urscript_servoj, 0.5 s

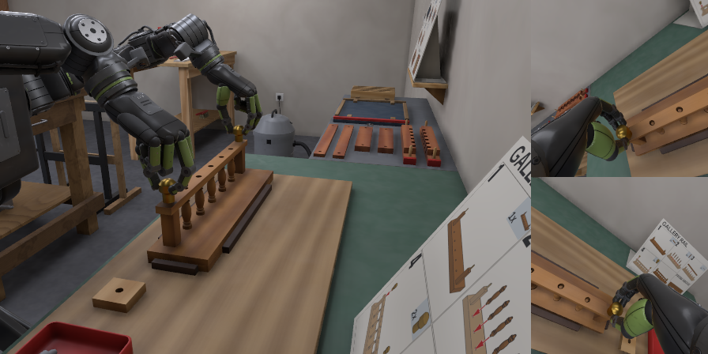R joints 129 37 -115 103 -96 72 -103, 528 -161 1004, 0 1 -100, 98 -20 0, 18, tips 14 30 124, 24 63 125, 6 63 124, -9 40 60, -21 40 54. L joints 112 41 -94 95 77 -77 55, 566 178 1003, 0 0 -100, -100 0 0, 18, tips 15 -30 124, 24 -64 125, 5 -63 124, -10 -40 60, -21 -40 54. Torso joints 298. Base. Camera 763 -737 1243, -14 92 -36, 99 15 0
servoj([2.2566, 0.6439, -2.0075, 1.7974, -1.6756, 1.2649, -1.8013]) # right
rq_move(207) # right
set_thumb([0.014, 0.030, 0.124]) # right
set_index([0.024, 0.063, 0.125]) # right
set_middle([0.006, 0.063, 0.124]) # right
set_ring([-0.009, 0.040, 0.060]) # right
set_little([-0.021, 0.040, 0.054]) # right
servoj([1.9508, 0.7214, -1.6456, 1.6502, 1.3396, -1.3404, 0.9627]) # left
rq_move(206) # left
set_thumb([0.015, -0.030, 0.124]) # left
set_index([0.024, -0.064, 0.125]) # left
set_middle([0.005, -0.063, 0.124]) # left
set_ring([-0.010, -0.040, 0.060]) # left
set_little([-0.021, -0.040, 0.054]) # left
set_torso([0.298])
set_base([0.000, 0.000, 0.0000])

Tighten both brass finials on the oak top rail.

servoj([2.2473, 0.2860, -2.1178, 1.4627, -1.4307, 1.7194, -1.0152]) # right
rq_move(243) # right
set_thumb([0.018, 0.038, 0.122]) # right
set_index([0.023, 0.059, 0.124]) # right
set_middle([0.006, 0.061, 0.124]) # right
set_ring([-0.010, 0.042, 0.056]) # right
set_little([-0.021, 0.040, 0.052]) # right
servoj([1.7627, 0.7388, -1.4064, 1.3404, 1.8633, -1.2813, -0.3568]) # left
rq_move(244) # left
set_thumb([0.015, -0.044, 0.120]) # left
set_index([0.022, -0.055, 0.123]) # left
set_middle([0.006, -0.058, 0.122]) # left
set_ring([-0.010, -0.042, 0.056]) # left
set_little([-0.021, -0.041, 0.052]) # left
set_base([0.000, 0.000, 0.0002])
